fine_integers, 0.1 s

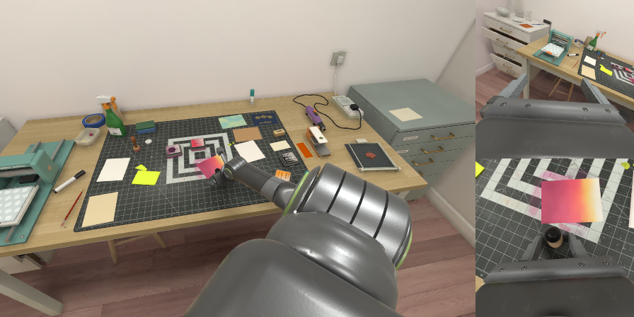R 530 -556 25, 56 -18 -81, -30 -95 0, 55. L 616 248 211, 84 -45 -29, -43 -89 16, 110. Camera 101 -69 764, 41 -60 -69, -82 -57 0
52972,-55572,2475,28684,-4433,9267,5502,61554,24779,21123,22255,-3673,15768,11000

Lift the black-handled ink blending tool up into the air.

52918,-55621,2446,28757,-4349,9375,1502,61584,24771,21109,22241,-3668,15779,11000
